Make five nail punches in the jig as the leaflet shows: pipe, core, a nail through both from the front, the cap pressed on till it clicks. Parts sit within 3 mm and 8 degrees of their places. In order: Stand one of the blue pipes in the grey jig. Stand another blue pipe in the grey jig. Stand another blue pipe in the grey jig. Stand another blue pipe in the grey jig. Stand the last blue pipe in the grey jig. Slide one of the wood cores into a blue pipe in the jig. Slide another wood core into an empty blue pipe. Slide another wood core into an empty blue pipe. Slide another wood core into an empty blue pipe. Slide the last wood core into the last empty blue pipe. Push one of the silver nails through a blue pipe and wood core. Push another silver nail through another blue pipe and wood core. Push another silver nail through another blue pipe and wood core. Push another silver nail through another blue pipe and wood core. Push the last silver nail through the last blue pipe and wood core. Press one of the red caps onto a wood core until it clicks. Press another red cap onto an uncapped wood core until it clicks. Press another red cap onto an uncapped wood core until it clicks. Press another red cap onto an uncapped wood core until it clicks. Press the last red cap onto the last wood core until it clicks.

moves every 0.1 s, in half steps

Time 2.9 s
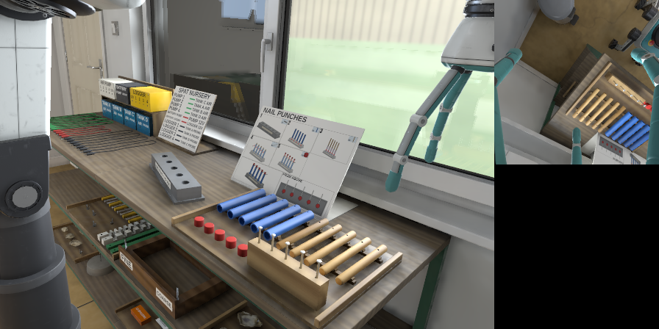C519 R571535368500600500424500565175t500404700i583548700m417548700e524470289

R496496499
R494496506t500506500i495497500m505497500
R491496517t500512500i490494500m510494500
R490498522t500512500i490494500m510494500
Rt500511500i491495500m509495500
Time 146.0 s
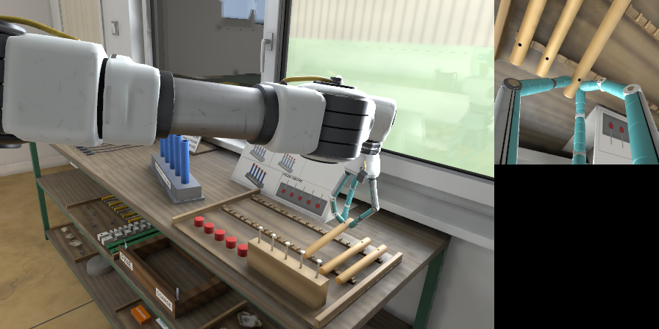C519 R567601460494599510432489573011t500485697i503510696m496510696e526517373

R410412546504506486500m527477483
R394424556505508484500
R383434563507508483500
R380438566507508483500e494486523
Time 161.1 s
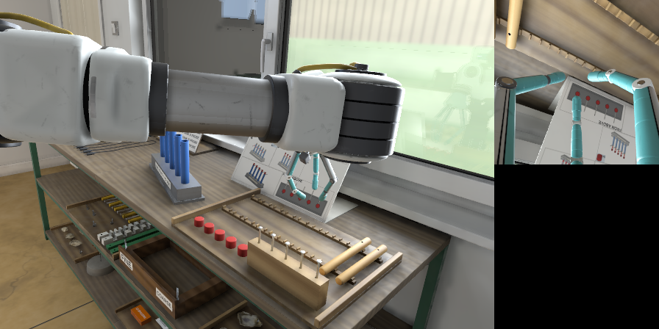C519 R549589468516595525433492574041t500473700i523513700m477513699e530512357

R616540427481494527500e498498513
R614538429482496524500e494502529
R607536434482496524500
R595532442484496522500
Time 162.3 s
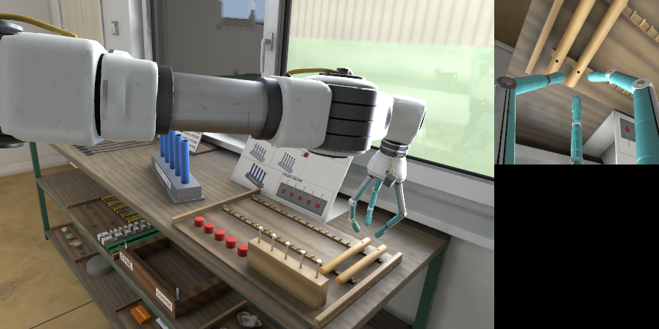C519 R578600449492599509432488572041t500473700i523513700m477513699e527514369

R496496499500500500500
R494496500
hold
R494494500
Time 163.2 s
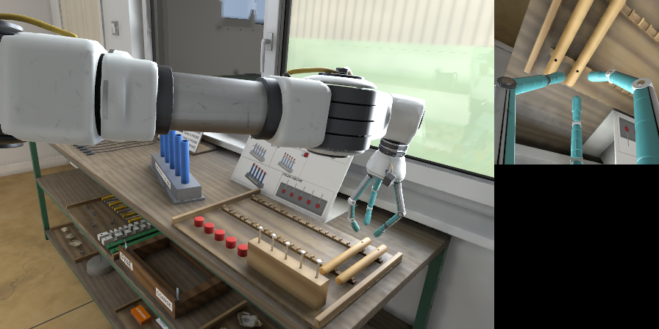C519 R578601449492599509432488572040t500474700i523513700m477513699e527514370

R489558504t500510497i487492496m513492496
R490554503t500501500i501500500m501500500
R494534500t500497501i504502501m496502501
Ri507504502
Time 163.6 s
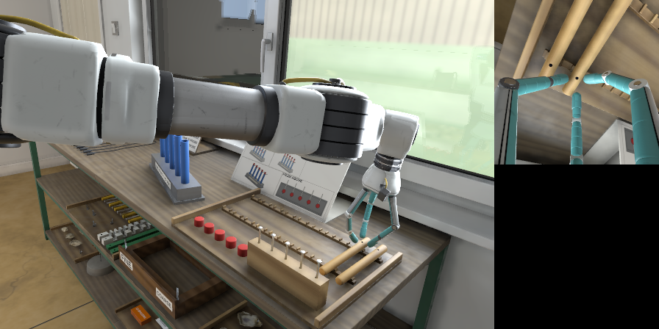C519 R577610450491599509432488572031t500477699i519511699m481511699e526518372

hold
R495498497
hold
hold
Rt500505500i495498500m504498500
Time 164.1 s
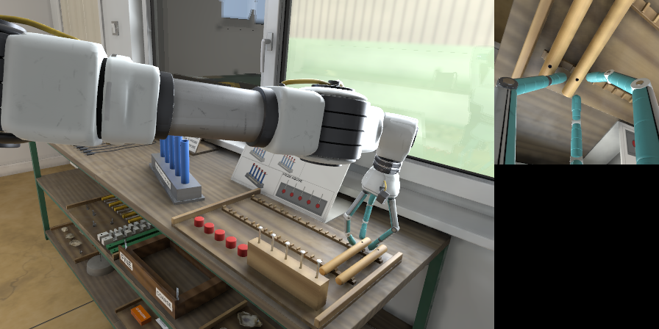C519 R577611450492599509432488572036t500476699i521512699m479512699e526518372

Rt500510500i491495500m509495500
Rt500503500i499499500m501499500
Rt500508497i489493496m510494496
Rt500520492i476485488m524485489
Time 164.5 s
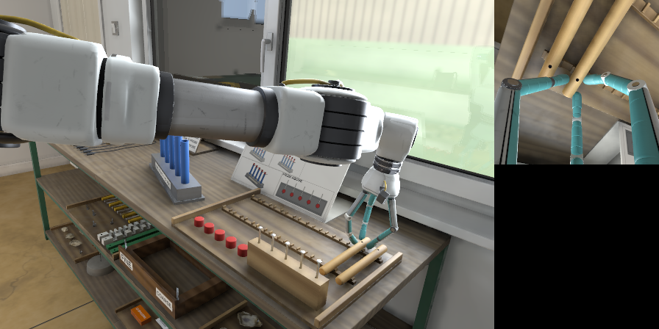C519 R577611450492599509432488572025t500481699i515510699m484510699e526518372

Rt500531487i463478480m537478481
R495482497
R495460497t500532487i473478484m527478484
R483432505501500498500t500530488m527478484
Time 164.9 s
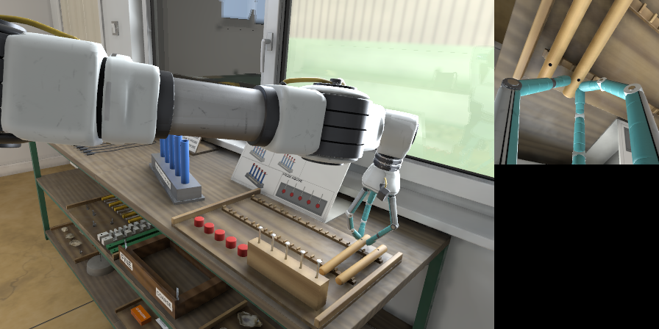C519 R577608450492599509432488572011t500484697i503509695m496509696e526518372

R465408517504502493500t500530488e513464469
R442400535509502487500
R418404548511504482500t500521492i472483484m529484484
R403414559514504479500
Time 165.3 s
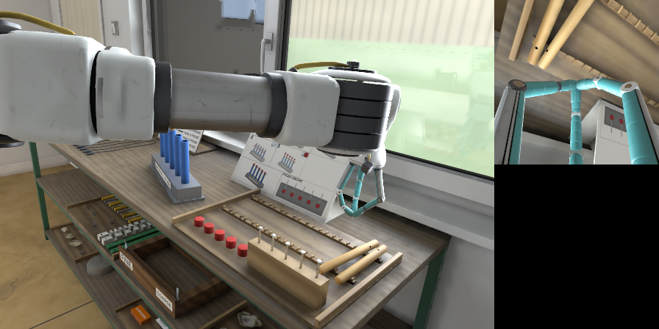C519 R568593457500599513432490573000t500495694i503502695m496501695e529512364

R410432555513504481500t500492506i508505505m493505505
R440456537t500499502i495497500m506498500
Rt500493504i508504504m494505504
Ri506503502
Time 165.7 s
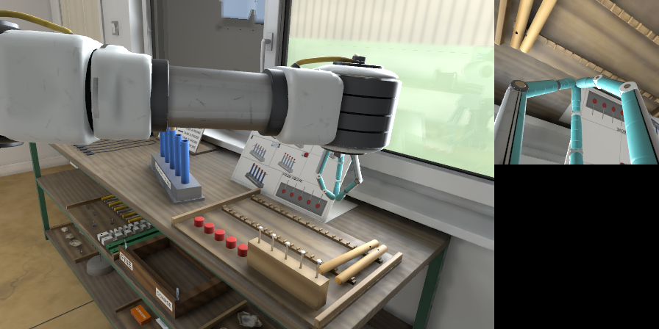C519 R560586463507598518433491573005t500490699i507504698m493504699e529510360

hold
hold
R499506475496502501500t500496500i503502500m496502500
R500520452492506502500t500491500i508505500m492504500
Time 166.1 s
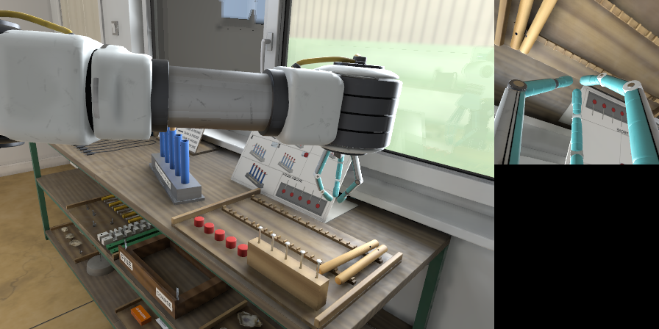C519 R560587462506598517433491574016t500485700i512507699m488508700e530510360

R501534420489510504500t500489500i510506500m490505500
R501544399485512505500
R500548389483514505500
R500550391483514505500
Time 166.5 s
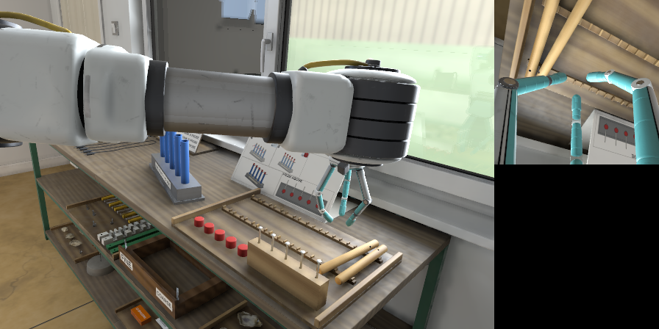C519 R560594445505600509439496579036t500476700i521512699m479512700e531511352

R500542406485512505500
R501532427489510504500
R499518454
hold
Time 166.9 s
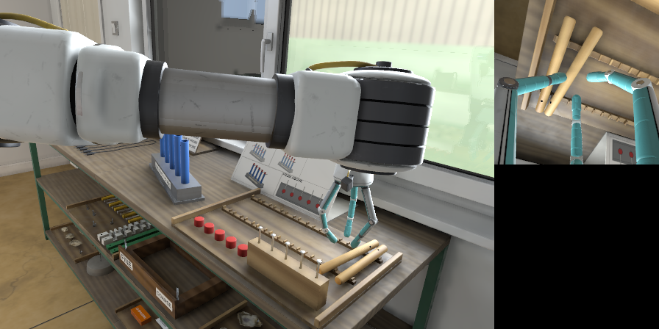C519 R561600434503600503443500582036t500476700i521512699m479512700e531510345

R497500490
hold
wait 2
R498520499
R498544499
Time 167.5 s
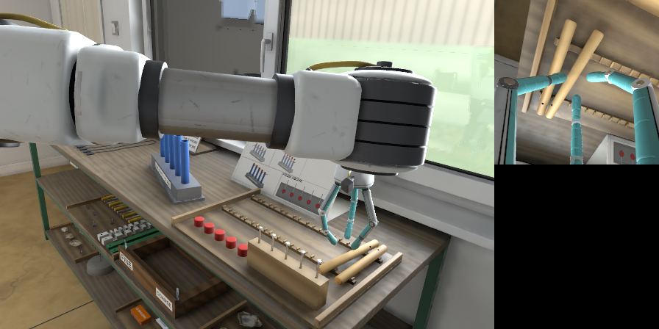C519 R561601433503600502443500582036t500476700i521512699m479512700e531510344

R498558499
R499554498
R498534501
R498516499
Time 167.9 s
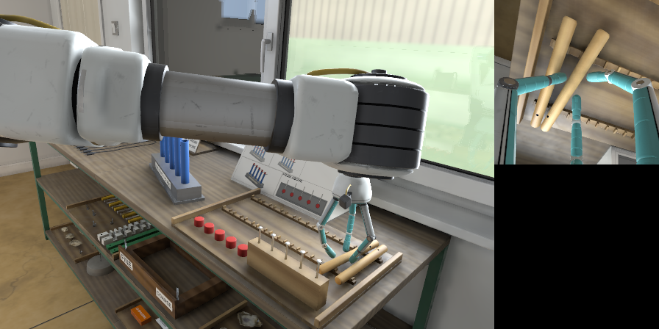C519 R561610433503600502443500582036t500476700i521512699m479512700e531513346

hold
hold
hold
Rt500506500i496498500m506497500
Rt500511500i491495500m510494500
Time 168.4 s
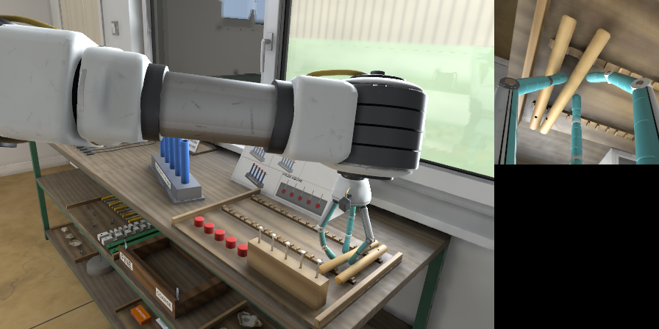C519 R561611433503600502443500582031t500479700i519511699m482511700e531513346

Rt500503500i498499500m502499499
Rt500506497i492496497m508495496
Rt500516493i483489492m518488491
Rt500524490i473483487m528482486
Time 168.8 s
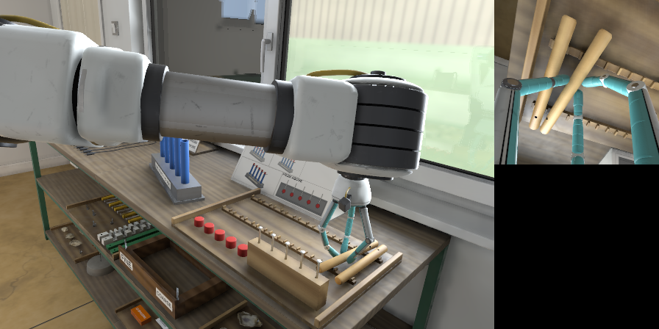C519 R561611433503600502443500582015t500482698i508509696m493509696e531513346

R494486502498500499500i480484490m521483489
R490466507495500497500t500527490i487484493m513483493
R484458515489498491500t500525491i488483494m512482494
R480468523478494484500i489482494m511481494e494504556
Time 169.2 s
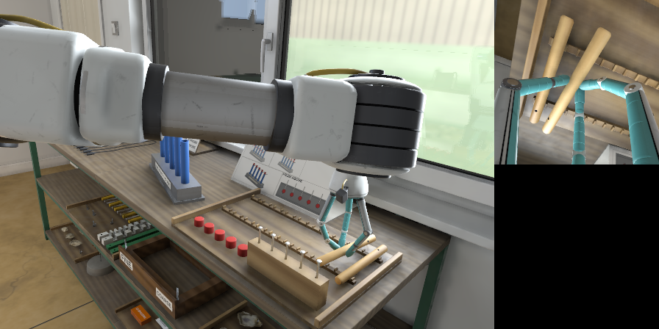C519 R560606435505600499442504582011t500482698i505508696m496508696e531513348

R477484528470492476500
R475496533463490474500i489481493m511479492
R473498535460490471500
R473500533460490471500i491481493m509479492
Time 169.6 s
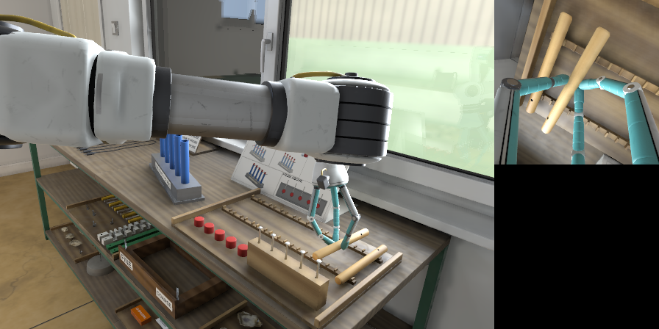C519 R557606439520596479441529575011t500481699i505507696m496507696e529515362

R473502533460490471500
R473504529462490472500
R477508526468492476500t500527490i492481493m508479493
R482514518475494480500i493481493m507479493
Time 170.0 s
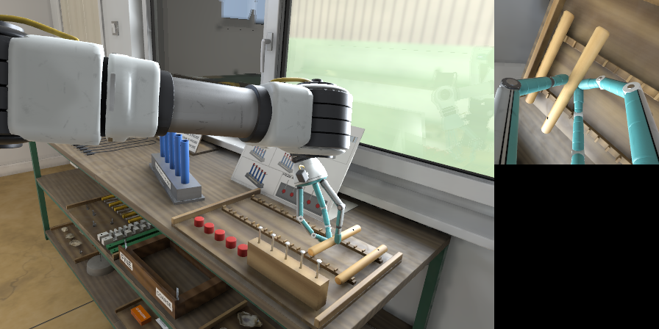C519 R554606442533587463442550565011t500480699i505506696m496506696e523519379

R488516510483496486500
Ri494481494m506479494
Ri495481495m505479494
R498498499
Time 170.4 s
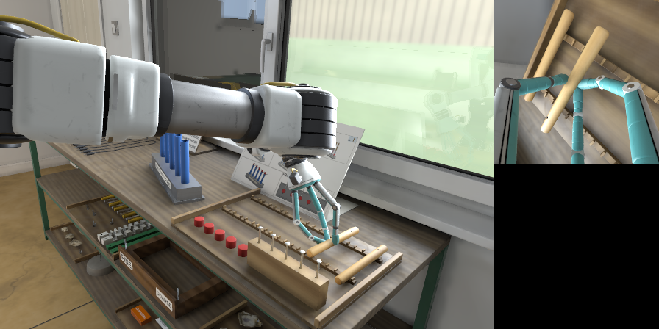C519 R554608443539582458444558560011t500480699i505505696m496505696e520521385

Ri496481495m504479494
hold
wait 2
R494504500503500497500
R492512500505502496500
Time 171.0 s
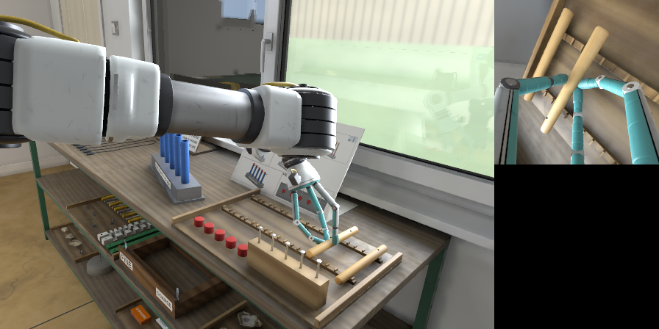C519 R553609444540582458445557560011t500480699i506505696m496505696e520522385

R494518500506502494500
R496520499
hold
Rt500529489i497481495m503479495
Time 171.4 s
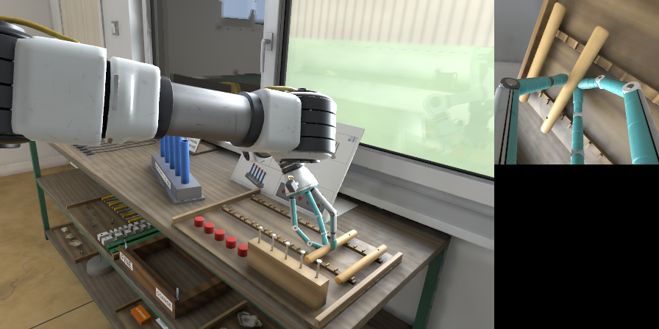C519 R553612444541582460447557562011t500480699i506505696m496505696e519523385

hold
R498498499
hold
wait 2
Rt500523492i494491496m506491496
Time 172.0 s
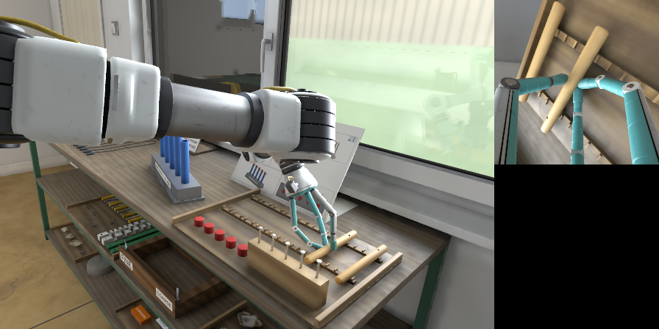C519 R553613444541582460447557562011t500479699i506505696m496505696e519523385

Rt500508498i499495499m501495499
Rt500499500i501500500m499500500
Rt500498500
Rt500498500i502500500m498500500
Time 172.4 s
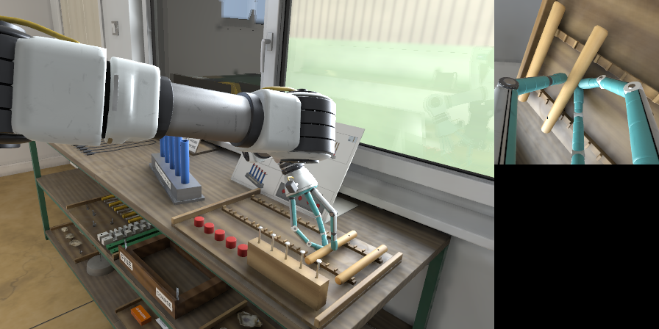C519 R553613444541582460447557562015t500477699i507506696m495507696e519523385

Rt500498500i502500500m497500500
Rt500497500i504501500m495501500
Rm496501500
Rt500499500i502501500m498501500
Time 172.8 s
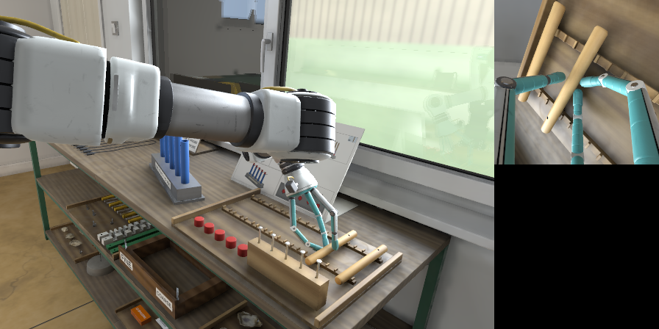C519 R553613444541582460447557562021t500474699i510507696m491508696e519523385

Rt500502500
Rt500503500
R498494499t500503500i504502501m497501501
R498488499t500501500i507503502m492503502
R491474505i508504502m491504502
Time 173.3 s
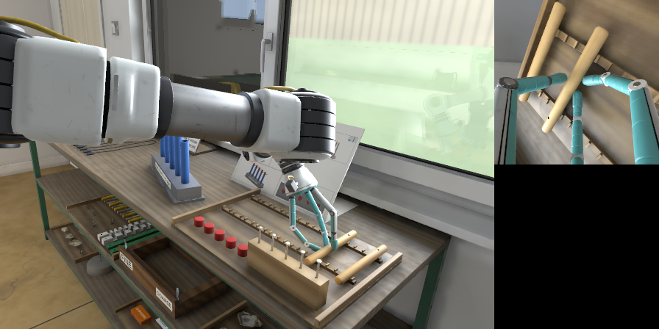C519 R553612444541582460447557562027t500477699i516510698m485510698e519523385

R486458510502500501500i506503502m493503502
R494442514509500508500t500499500i504502501m496501501
R508436512517500516500e518464471
R526448509527500525500m498500500
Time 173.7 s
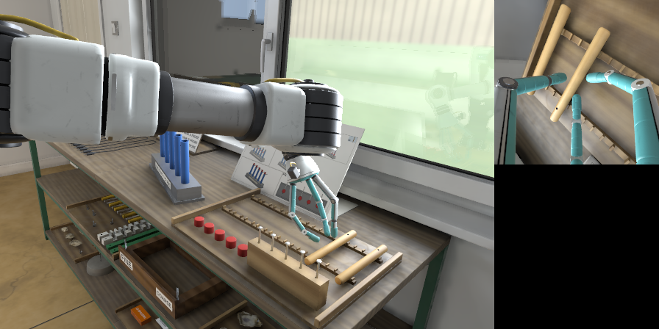C519 R553604447537586465444551565035t500476699i520512699m480512699e521520383

R535466506533500532500
R542482506536498535500
R546488507536498537500
R548490506536498537500
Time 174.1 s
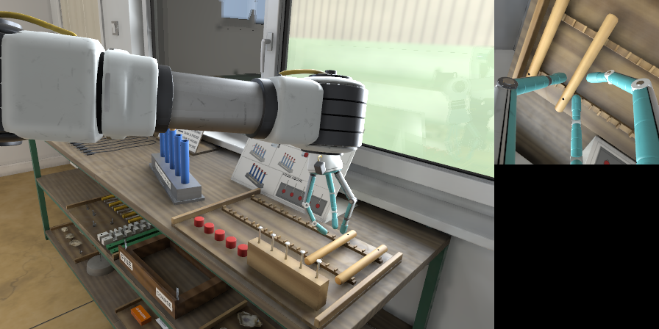C519 R559602449519597483436525572036t500476699i521512699m479512699e525515373

R547492504538498536500
R545492505538498536500
R545494505538498534500
R545494505538500534500
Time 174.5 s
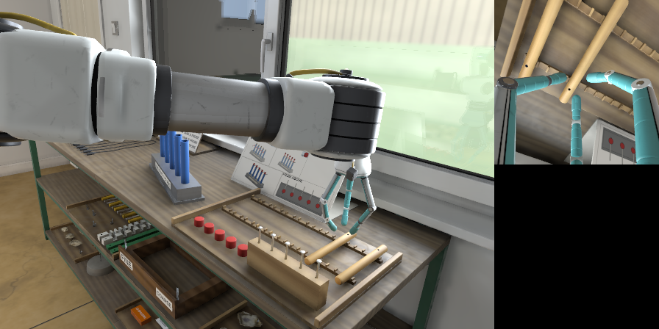C519 R565602452498600503433497574036t500476699i521512699m479512699e528514366

R545496505538500534500
R545496505536500535500
R541496504535498531500
R533496505529498527500
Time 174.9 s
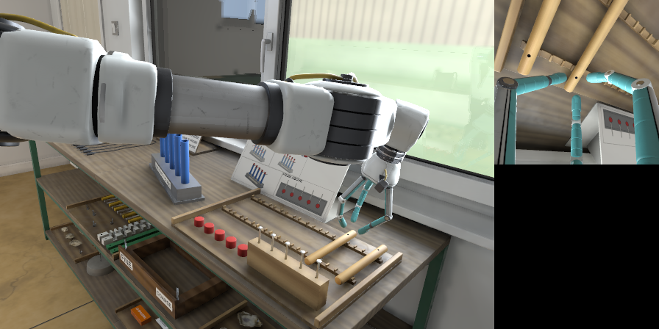C519 R572601454479595522436469570036t500476699i521512699m479512699e527516367

R521498502523500520500
R510496499514500512500
R501496498
hold
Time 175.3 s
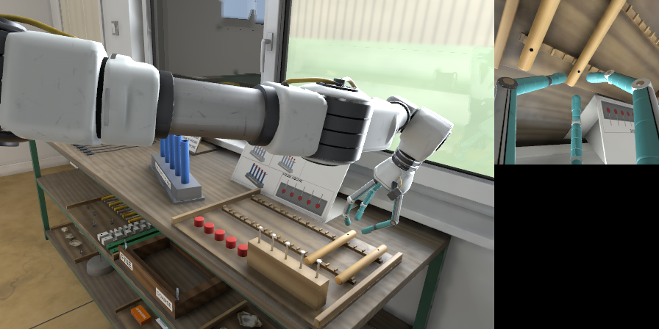C519 R574601455472591530438459567036t500476699i521512699m479512699e526518371

hold
hold
hold
R488502502494500494500
R481510508488500487500
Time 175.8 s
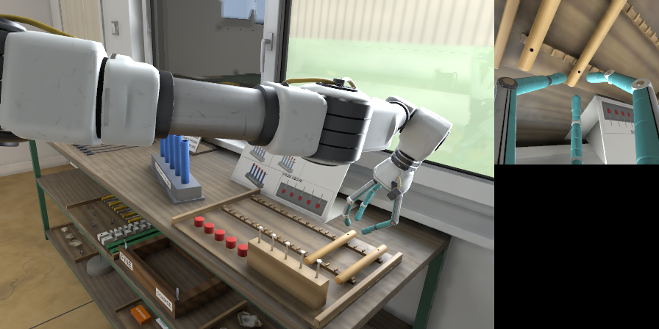C519 R574602456473592528438461568036t500476699i521512699m479512699e526518371

R475520514482500481500
R472530519481500479500
R476538518484500482500
R479540513
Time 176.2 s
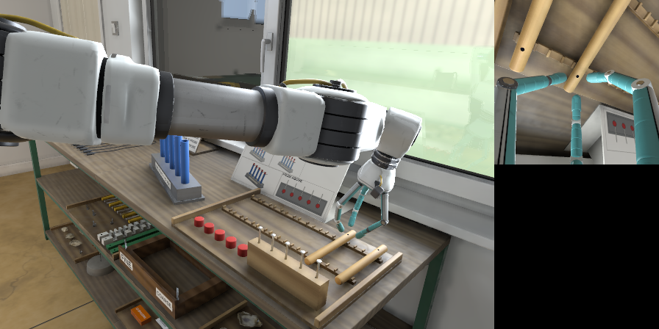C519 R571608458483597519434475571036t500476699i521512699m479512699e525518372

R487530506
hold
hold
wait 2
Rt500505500i496497500m504498500
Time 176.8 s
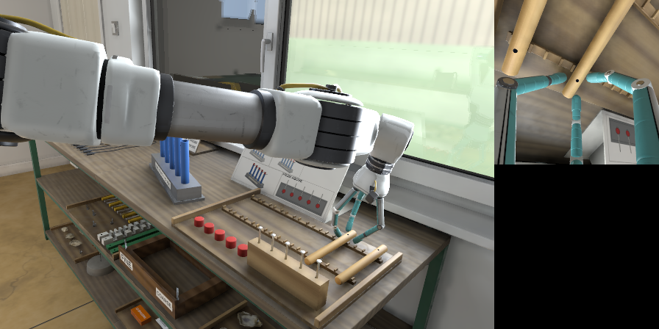C519 R570611459484597518434476571036t500476699i521512699m479512699e525520374

Rt500510500i491495500m509495500
Rt500503500i499499500m501499500
Rt500507498i491494497m510494497
Rt500518493i478486490m523486490
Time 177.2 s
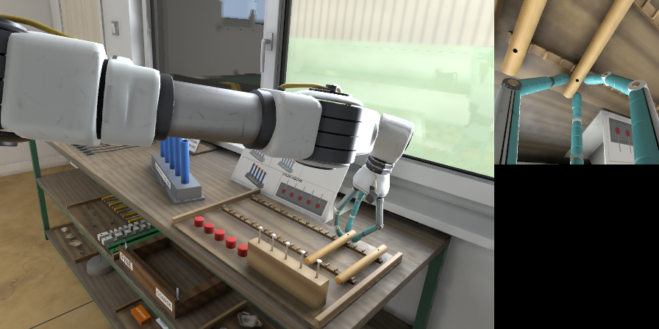C519 R570611459484597518434476571026t500480700i516510699m483510699e525520374

Rt500528488i466479482m535479482
R495482497i473481485m528481485e498492513
R493458498t500530488i475480486m525480486
R483428505501500496500
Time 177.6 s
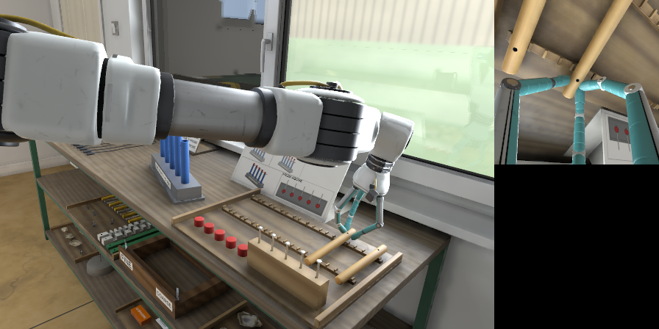C519 R570609459484597518434476571011t500483698i504508695m497508695e525519373

R465406517503502491500t500529489
R441398533506502486500
R418400546511506482500
R402408557514506479500
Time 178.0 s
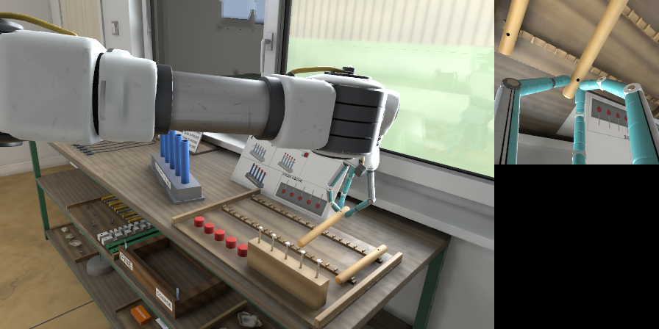C519 R563594464491597521433479571011t500483698i504508696m497509696e528513365

R393416562516506476500
R391418567517506474500
R389422567517508474500e500486506
R389422567517508474500
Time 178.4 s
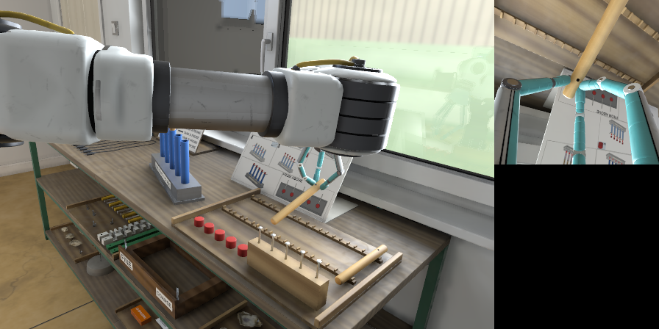C519 R548581475507595530433482572011t500483698i504508696m497509696e529511362

R389422567518508476500
R389422567516506476500
R391424567515506474500
R389422567517506474500
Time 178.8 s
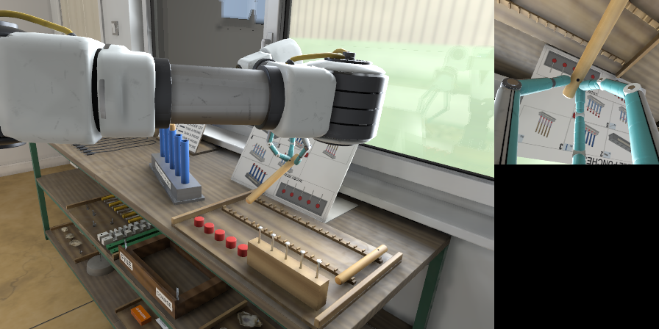C519 R531569487521590537434485574011t500483698i504508696m497509696e528509369

R389424567517508474500
R389424567517508474500e467492583
R389424569517508474500e459488592
R391422569517508474500e452484596
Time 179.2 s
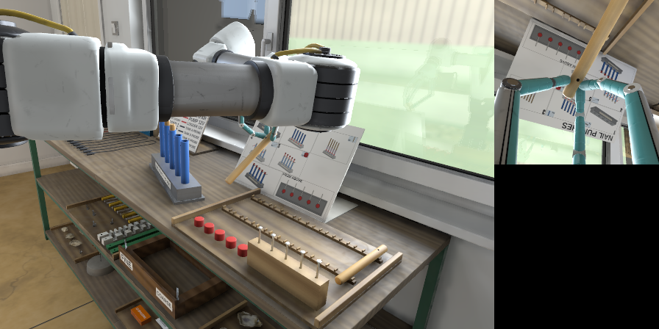C519 R515556499536582544435488575011t500483698i504508696m497509696e522508382

R391424567517508472500
R391424567517508472500
R391426567517506472500
R391424569517506474500
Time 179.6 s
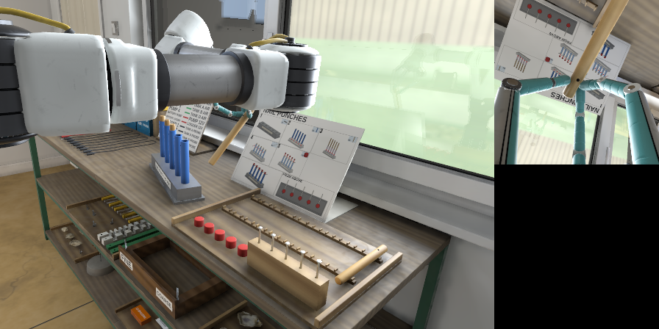C519 R498544511550571549437491577011t500483698i504508696m497509696e512506400

R393424568517508474500e411476598
R391426569517508474500e403472594
R389428569517508472500e394470591
R388438570517508472500e381478591
